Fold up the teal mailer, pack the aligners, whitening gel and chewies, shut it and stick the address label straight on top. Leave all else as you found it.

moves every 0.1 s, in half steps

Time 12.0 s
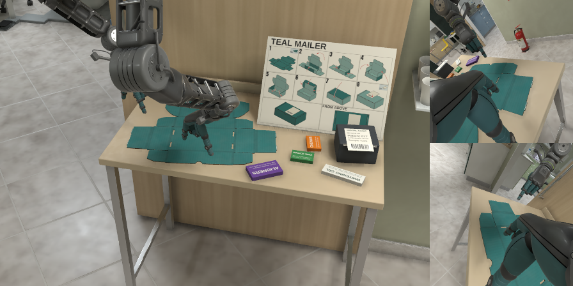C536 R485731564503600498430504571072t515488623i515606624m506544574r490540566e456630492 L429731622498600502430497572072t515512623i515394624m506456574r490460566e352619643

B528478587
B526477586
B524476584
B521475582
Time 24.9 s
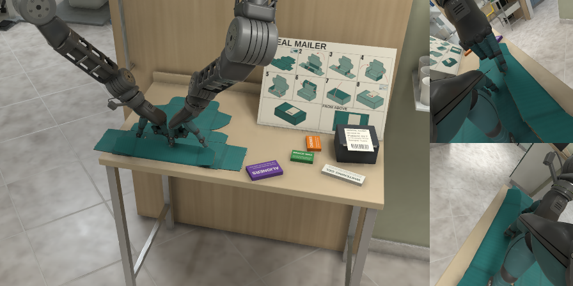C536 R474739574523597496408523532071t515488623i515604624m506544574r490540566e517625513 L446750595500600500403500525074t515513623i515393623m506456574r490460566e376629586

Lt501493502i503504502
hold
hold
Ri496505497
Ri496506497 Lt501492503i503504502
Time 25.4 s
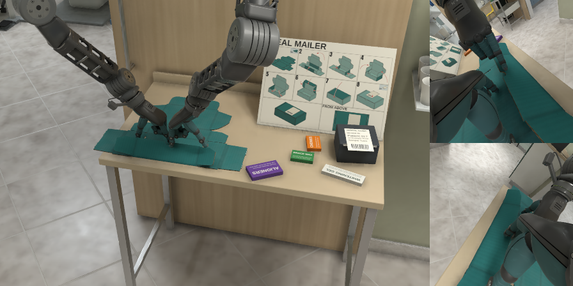C536 R474739574522597496408522532071t515488623i515604624m506544574r490540566e517625513 L446750595500600500403500525074t515514622i515394623m506456574r490460566e376629586

Ri496506496
Ri496507496
R514514516i496507496 Li503504502
Ri496508496 Lt501491503
Ri495508495
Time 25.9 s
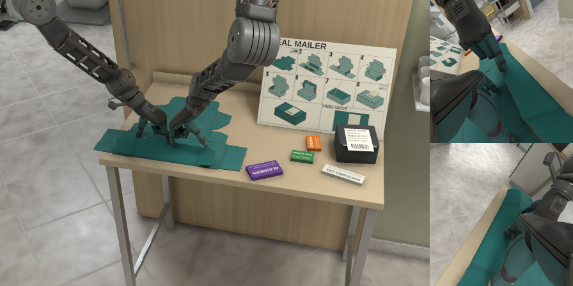C536 R475739574523597496408523532072t515488623i516606624m506544574r490540566e518625513 L446750595500600500403499525073t515513623i515394624m506456574r490460566e376629586

Li503504502
hold
Ri495508495 Lt501490503
hold
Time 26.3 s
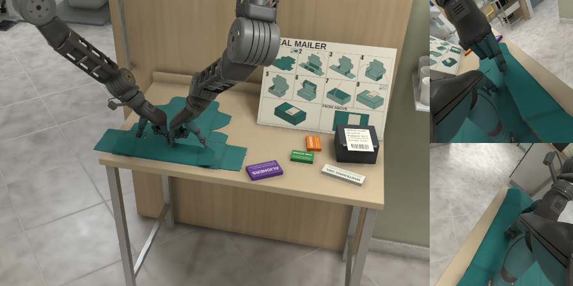C536 R475739574523597496408523532072t515488623i516607623m506544574r490540566e518625513 L446750595499600500403499525073t515513623i515394623m506456574r490460566e376629586

hold
hold
Lt501490503i503505502
Ri494508495
Li503506502
Ri494509494
Lt501489503
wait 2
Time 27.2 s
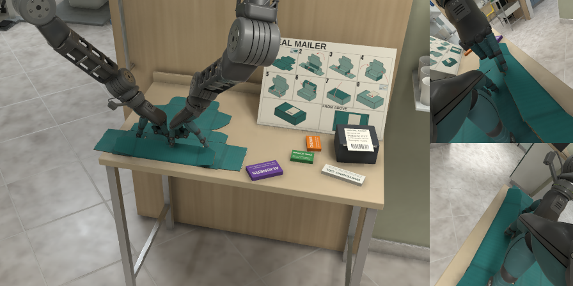C536 R475739573523597496408523532073t515488623i515607623m506544574r490540566e518625513 L446750595500600500403500525073t515513623i515393623m506456574r490460566e375629586

Ri494509494
Li503507503
hold
hold
Ri494509494 Lt501488503i503508502
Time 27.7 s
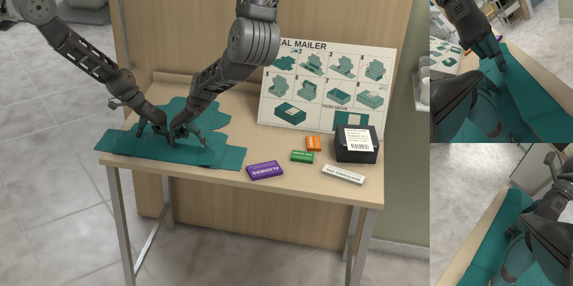C536 R475739573523597496408523532073t515488623i515608623m506544574r490540566e518625513 L446750595499600500403499525073t515513623i515394624m506456574r490460566e376629586

hold
Li504508502
hold
hold
Lt501487504i503511504
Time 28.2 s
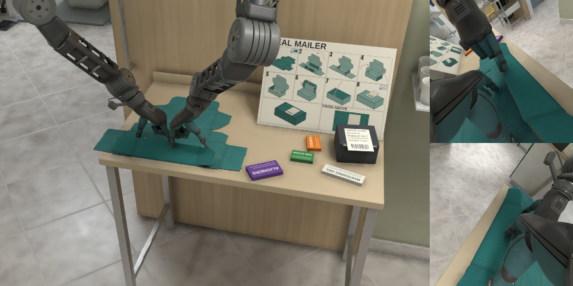C536 R475739573523597496408523532073t515488623i515608623m506544574r490540566e518625513 L446750595500600500403500525074t515513623i516393623m506456574r490460566e375629586

Li503513504
Li503515504
Lt501486504
hold
